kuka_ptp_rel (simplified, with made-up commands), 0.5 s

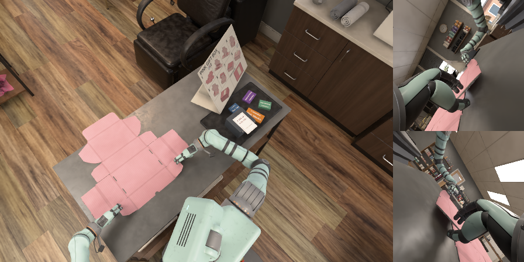R joints 8 49 -3 104 135 -73 -58, 419 -236 26, 24 53 -81, 15 80 58, 24, tips 13 21 104, 18 58 105, 3 58 106. L joints 29 52 -30 99 138 -60 -65, 451 137 27, 15 -57 -81, -2 82 -57, 24, tips 13 -21 104, 18 -58 105, 3 -58 105. Torso joints 236. Base. Camera 78 81 1252, 29 -36 -89, -73 -68 4

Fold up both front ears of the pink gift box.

R: PTP_REL {A1 2.87, A2 -0.20, A3 -3.75, A4 4.95, A5 -7.45, A6 5.18, A7 5.91}
R: GRIP(16.2)
R: SET_thumb({thumb_x -0.1, thumb_y 3.6, thumb_z -0.8})
R: SET_index({index_x -0.2, index_y -3.8, index_z -0.7})
R: SET_middle({middle_x 0.0, middle_y -3.0, middle_z -0.5})
L: PTP_REL {A1 4.16, A2 -0.01, A3 -5.26, A4 4.51, A5 -7.20, A6 7.21, A7 5.24}
L: GRIP(16.4)
L: SET_thumb({thumb_x 0.2, thumb_y -4.9, thumb_z -0.6})
L: SET_index({index_x 0.0, index_y 2.5, index_z 0.0})
L: SET_middle({middle_x 0.0, middle_y 2.1, middle_z 0.0})
